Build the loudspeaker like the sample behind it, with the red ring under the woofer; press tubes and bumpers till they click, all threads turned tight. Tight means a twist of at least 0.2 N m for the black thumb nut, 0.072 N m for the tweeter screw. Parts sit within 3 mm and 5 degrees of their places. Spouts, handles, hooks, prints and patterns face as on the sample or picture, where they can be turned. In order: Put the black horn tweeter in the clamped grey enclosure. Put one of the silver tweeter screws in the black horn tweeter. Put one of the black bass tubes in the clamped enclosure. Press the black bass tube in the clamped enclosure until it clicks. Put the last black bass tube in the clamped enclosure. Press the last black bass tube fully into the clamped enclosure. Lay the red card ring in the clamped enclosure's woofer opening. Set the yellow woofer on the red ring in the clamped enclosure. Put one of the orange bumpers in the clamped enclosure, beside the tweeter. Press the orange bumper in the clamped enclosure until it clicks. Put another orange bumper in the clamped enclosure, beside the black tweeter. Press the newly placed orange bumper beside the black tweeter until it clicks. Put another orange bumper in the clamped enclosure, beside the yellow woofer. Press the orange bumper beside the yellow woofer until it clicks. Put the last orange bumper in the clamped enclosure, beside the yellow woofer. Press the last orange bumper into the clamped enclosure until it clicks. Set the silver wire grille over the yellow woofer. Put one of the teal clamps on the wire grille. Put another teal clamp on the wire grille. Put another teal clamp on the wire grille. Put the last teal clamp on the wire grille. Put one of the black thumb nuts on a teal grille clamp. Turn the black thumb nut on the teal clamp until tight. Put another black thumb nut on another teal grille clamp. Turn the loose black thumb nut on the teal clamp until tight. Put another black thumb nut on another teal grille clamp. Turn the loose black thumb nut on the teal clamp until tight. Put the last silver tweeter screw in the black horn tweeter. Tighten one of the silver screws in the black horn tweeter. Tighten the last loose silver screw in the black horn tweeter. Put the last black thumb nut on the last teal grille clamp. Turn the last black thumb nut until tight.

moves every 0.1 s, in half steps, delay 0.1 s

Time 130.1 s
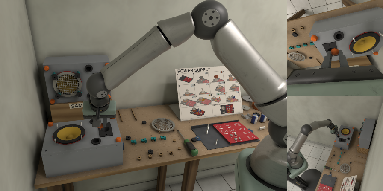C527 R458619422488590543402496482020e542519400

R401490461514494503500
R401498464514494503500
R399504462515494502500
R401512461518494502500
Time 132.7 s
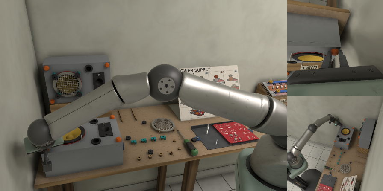C527 R415634406466574557414500449020e518554382

R500500500501500499510
R500500500500500500509
R500500500500500500500
hold
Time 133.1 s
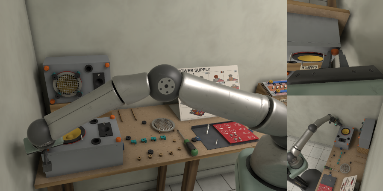C527 R415634406466574558414500449020e518555382

hold
hold
hold
R500492500496498498500
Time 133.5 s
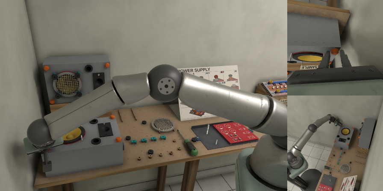C527 R415634406466574558414500449029e518555382

R500484500490498493500
R499482501483496488500
R499484499477494484500
R499486501474492484500
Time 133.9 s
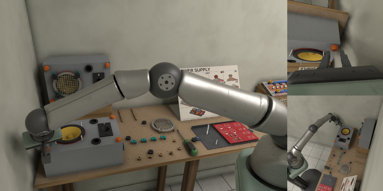C527 R415631405470582549415501447029e518554385

R499490501474492484500
R499496501477494484500
R500502500479494487500
R500508500485496492500
